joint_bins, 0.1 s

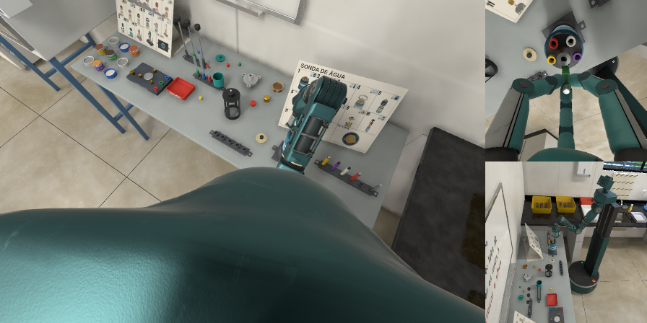R joints 13 24 112 16 -100 162, 512 -73 1088, -1 0 -100, -98 -21 1, 7, tips 0 -11 151, 10 6 152, -11 6 152. Torso joints 818. Base. Head 15 67. Camera 84 15 1689, 39 10 -92, 25 -97 0

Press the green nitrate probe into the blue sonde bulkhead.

128 128 128 128 128 128 35 128 128 128 128 128 128 128 128 128 128 128 128 128 128 128
